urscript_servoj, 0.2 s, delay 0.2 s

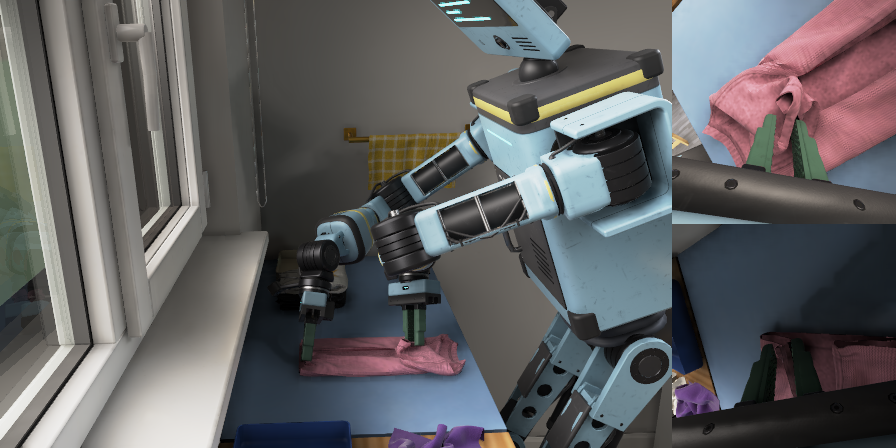R joints 71 15 -75 74 69 -50 46, 526 46 786, 14 57 -81, 11 -82 -56, 18. L joints 88 -4 -111 94 -108 103 -37, 303 15 795, 5 50 -87, 61 -70 -37, 18. Torso joints 464. Base. Camera 474 1174 1416, -1 -95 -30, -100 2 -3
servoj([1.2428, 0.2611, -1.3046, 1.2881, 1.2078, -0.8795, 0.8024]) # right
rq_move(214) # right
servoj([1.5381, -0.0779, -1.9426, 1.6451, -1.8861, 1.7967, -0.6489]) # left
rq_move(213) # left
set_torso([0.464])
set_base([0.000, 0.000, 0.0000])

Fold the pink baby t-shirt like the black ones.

servoj([1.2835, 0.3384, -1.3170, 1.3926, 1.2040, -0.9347, 0.7548]) # right
rq_move(207) # right
servoj([1.6140, -0.0785, -1.9254, 1.6980, -1.8331, 1.7162, -0.5997]) # left
rq_move(206) # left
